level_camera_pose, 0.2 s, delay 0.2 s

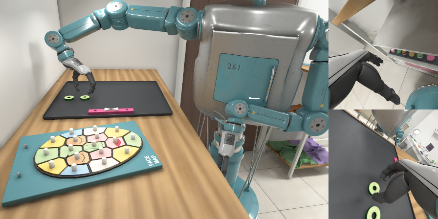R -330 333 888, 0 100 0, 95 0 -31, 48, tips 15 16 124, 24 78 125, 7 78 125. L 251 527 663, 4 99 14, 31 -14 94, 96, tips 15 12 123, 21 -106 124, 4 -106 125. Base. Camera 1181, 2 42 91, 100 -6 0
R417583472500600500595500469048t500500500i500500500m500500500 L563632416504599514531486594096t500500500i500500500m500500500 B500500500

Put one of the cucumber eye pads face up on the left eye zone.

R418590472500600500595500469039t500505500i500495500m500495500
